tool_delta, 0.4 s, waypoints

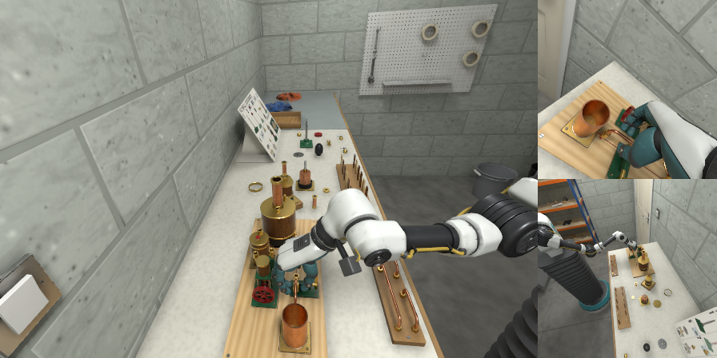R 30 507 368, 1 100 -1, -100 1 8, 20, tips 15 30 124, 24 65 125, 6 64 125, -10 43 59, -22 40 53. Base. Camera 592, -3 52 85, 100 6 0

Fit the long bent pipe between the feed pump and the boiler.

R499495480t500500500i500499500m500501500r500497505l500499506 B500500500
